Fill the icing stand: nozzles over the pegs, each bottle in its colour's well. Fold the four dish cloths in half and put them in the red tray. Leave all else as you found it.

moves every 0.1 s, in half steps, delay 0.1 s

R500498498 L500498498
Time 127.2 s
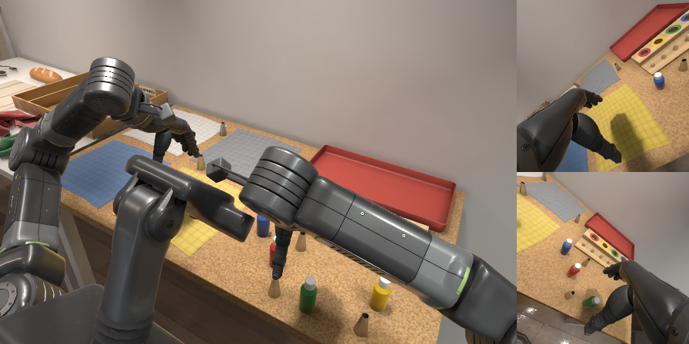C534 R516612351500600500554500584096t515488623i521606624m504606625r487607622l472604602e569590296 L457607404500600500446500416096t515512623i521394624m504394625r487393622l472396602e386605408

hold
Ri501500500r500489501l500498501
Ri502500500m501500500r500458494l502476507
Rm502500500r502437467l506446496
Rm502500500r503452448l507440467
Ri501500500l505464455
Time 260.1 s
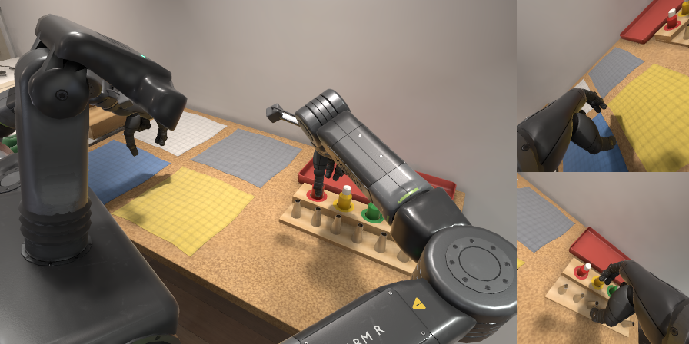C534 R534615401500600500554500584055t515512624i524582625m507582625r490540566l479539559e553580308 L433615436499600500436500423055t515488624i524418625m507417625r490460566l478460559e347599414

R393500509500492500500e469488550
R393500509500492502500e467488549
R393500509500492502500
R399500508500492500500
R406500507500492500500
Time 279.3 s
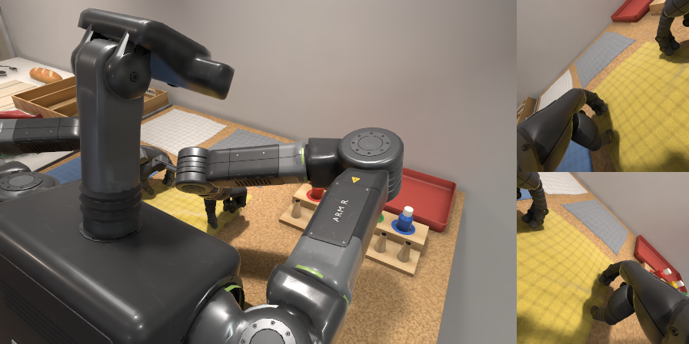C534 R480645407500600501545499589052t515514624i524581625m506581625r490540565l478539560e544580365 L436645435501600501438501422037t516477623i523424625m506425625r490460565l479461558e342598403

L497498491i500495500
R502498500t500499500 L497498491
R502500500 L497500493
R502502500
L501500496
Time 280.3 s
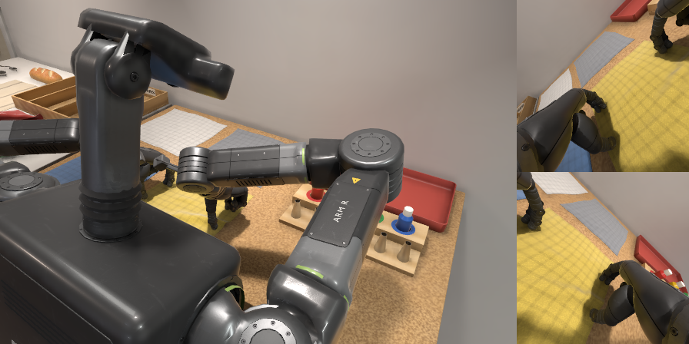C534 R480645408500600501545499589057t515510624i524583625m506583625r490540566l478539560e544581365 L435645434501600501438501422058t515490624i524417625m507416626r490460566l478461559e341598402

R501498496
Rt500502500i500498500m500499500 Lt500498500i500502500m500502500
Rt500505500m500498500l501500499 Lt501495500r500500499
Rt500501500m500499500l501500500 Lt500498500i500501500r499500500
Rt500503500i500498500m500499500 Lt500497500i500502500m500502499
Rt501510499i500494500m500495499r500500498l500500499 Lt500490499i500506500m500506499r500499498l501499498
Rt500503500i500496500m500496500r499500500l499500500 Lt500497500i500504500m500504500r500499500l501500500
Rt500507500i500496500m500496500r500500499l500500499 Lt500493499i500504500m500504500
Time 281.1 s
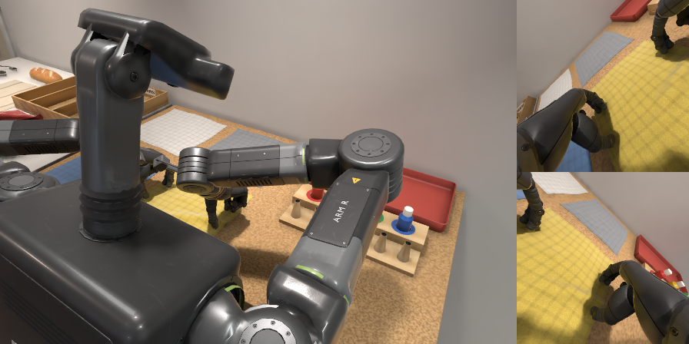C534 R480645408500600501545499589048t515516624i524579625m506580625r490540566l479539559e544581365 L435645434501600501438501422047t515483624i524421625m506421625r490460566l479461559e341598401

Rt500497500i500501500m500500501r500500501l500500501 Lt500503500i501500500m500500501r500500501
Rt500497500i500501500 Li500499500
Li500499500m500499500
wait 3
R500500498 L500500498
hold
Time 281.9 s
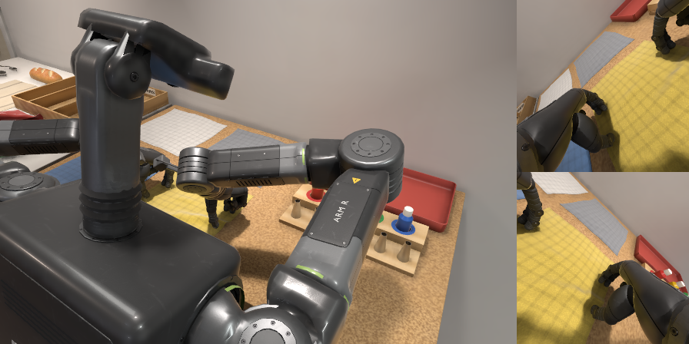C534 R480645408500600501545499589046t515516624i524577625m506578625r490540566l478539560e544581365 L435645434501600501438501422045t515483624i524423625m506423625r490460566l479461559e341598401

hold
hold
Rt500503500i500499500m500498499 Lt500497500i500501500m500501500
Rt501511499i500496500m500495499r500500498l501500498 Lt501490499i500505499m500505499r500500498l500500499
Rt501518497i499492499m500492498r500500497 Lt501484498i499508499m500508498r500500497l500500497
Rt501517497i499491499m500492498r500500497l501500497 Lt501486497i499507499m500507498r500500497
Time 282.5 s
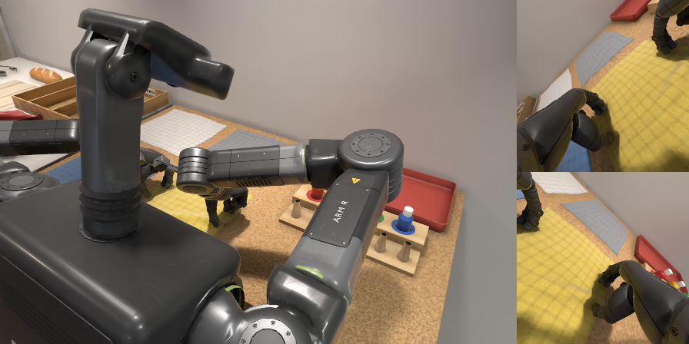C534 R480646408500600501545499589036t516523624i523574625m506574625r490540565l479539559e544581365 L435646434501600501438501422036t516477624i524426625m506426625r490460565l479461559e341598401

Rt499494501i500500501m500501501r500500502l500500501 Lt500489498i499507500m500507499r500500497l501499497
Ri501504501r500500502 Lt499511502i501497501m500497502r500500502l500500502
Rr500500502 Lm500495502r500500502l500500503
Lr500500502l500501502
Lr500500502l500500501
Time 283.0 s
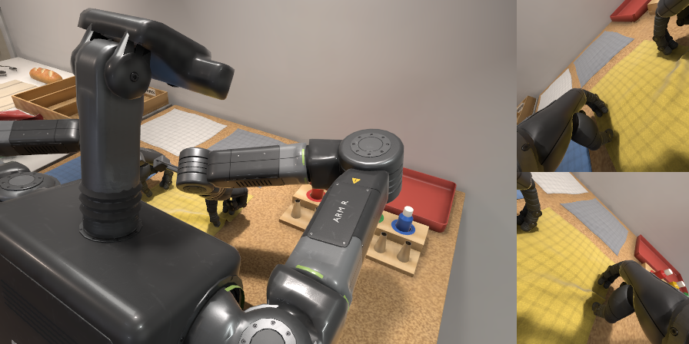C534 R480646408500600501545499589036t515522624i524573625m506573625r490540566l479539559e544581365 L435646434501600501438501422034t515477624i524428625m506428625r490460564l479461559e341598401

R500498498498500502500i500499500 L500496498500500502500t500501500m500501500
R500496498495500503500 L502494498495500503500m500501500
R502494500493500503500 L502494500495500503500t500505500i500495500m500495500
L502494500t500507500i500492500m500492500
Li500494500
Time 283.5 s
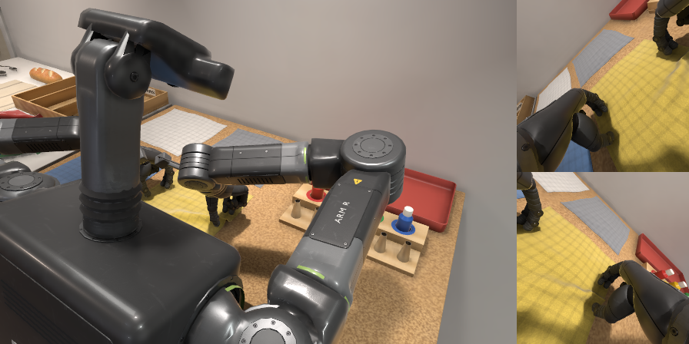C534 R480645408499600497545503589037t515521624i524572625m506573625r490540566l479539559e545581364 L435645434499600499438498422042t515482624i524424625m507425625r490460566l478461559e342598403

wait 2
Lt500501500
hold
R502498498
R502498500
L500500498
R502500498
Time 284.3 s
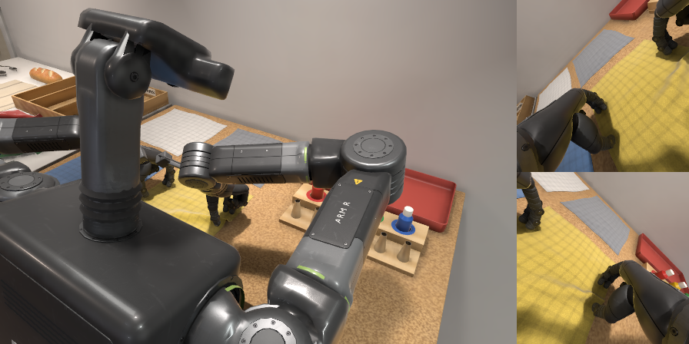C534 R481645409499600497545503589037t515521624i524572625m506573625r490540566l479539559e545581364 L436645434499600499438498422051t515486624i524420625m507420625r490460566l478461559e342598403

L500500498
R500500498
R500500498 L501500496
hold
Rm500499500
hold
